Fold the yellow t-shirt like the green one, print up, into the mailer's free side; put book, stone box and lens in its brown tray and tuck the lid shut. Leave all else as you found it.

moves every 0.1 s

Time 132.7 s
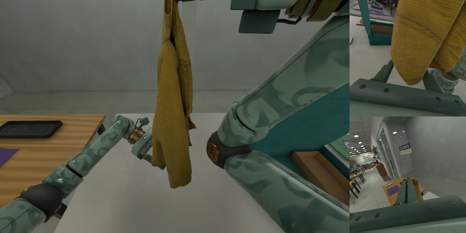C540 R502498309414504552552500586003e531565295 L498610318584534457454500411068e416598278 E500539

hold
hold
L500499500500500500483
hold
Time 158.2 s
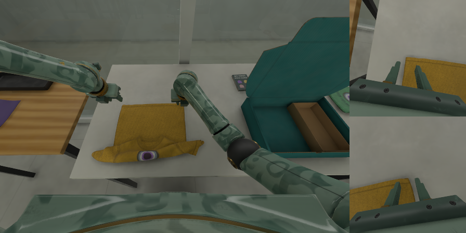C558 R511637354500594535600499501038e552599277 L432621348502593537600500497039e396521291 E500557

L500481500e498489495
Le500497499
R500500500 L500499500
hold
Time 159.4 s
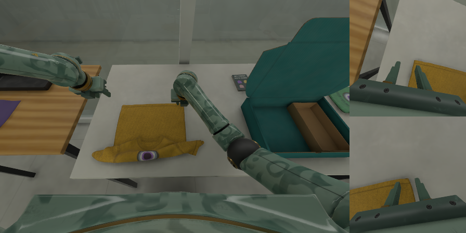C558 R511637354500594535600499501038e552599277 L419615348501592539599495510039e389517283 E500557

L465491495502489495500
L463493492502487494500
L462494489502487492500
L462496486502486491500
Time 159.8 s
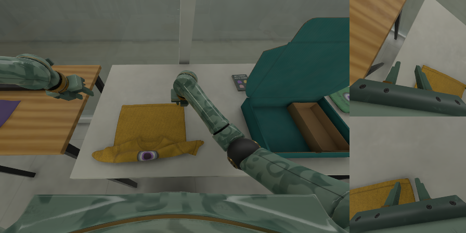C558 R511637354500594535600499501038e552599277 L403612344504591542594483528039e378518271 E500557

L464498484503485490500
L467501482503484488500
L472505479503484486500
L478509478504484484500
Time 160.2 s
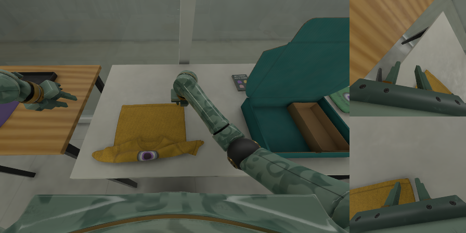C558 R511637354500594535600499501038e552599277 L390614335511587548580463548039e367527252 E500557

L486512478504485482500
L495515480504485480500
L505517482505486479500e498546458
L515518486506487478500e504555461
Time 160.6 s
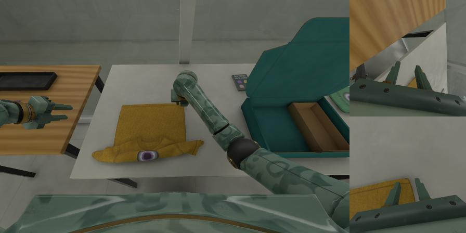C558 R511637354500594535600499501038e552599277 L389620327523579556556442559039e363545233 E500557

L527518491506488475500e511559466
L537516495507490474500e518559473
L545513501507491474500e524560479
L554507507508492473500e531560486
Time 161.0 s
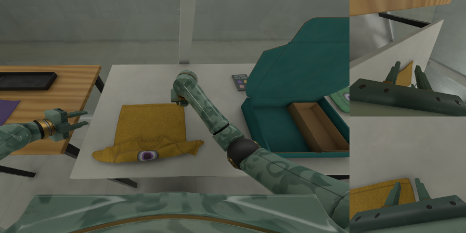C558 R511637354500594535600499501038e552599277 L408627326543557570513419557039e370571220 E500557

L562501511508495473500e537559493
L564497513506506485500e533548508
L546502508501520508500e516524524
R500500500 L517510501497527526500e500502531
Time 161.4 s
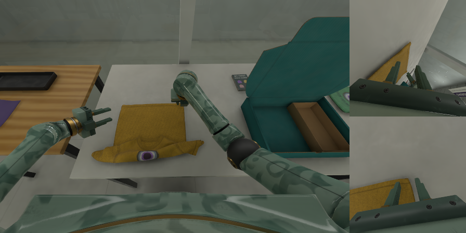C558 R511637354500594535600499501038e552599277 L431628331558550564517416551039e383590224 E500557

L492514497495527533500e493492530
L477512498494523535500e491489529
L468508500494519535500e492488527
L467505504495516533500e497491527
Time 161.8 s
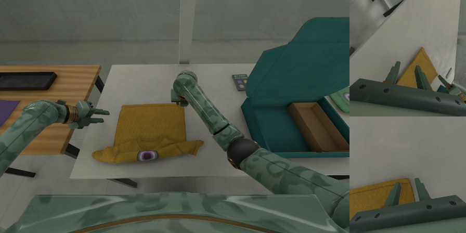C558 R511637354500594535600499501038e552599277 L421633331541581541571443542039e380586236 E500557

L482502509496515527500e506501530
L505501515497514521500e516510534
L520498520498513516500e522512536
L523493521500513514500e523509535
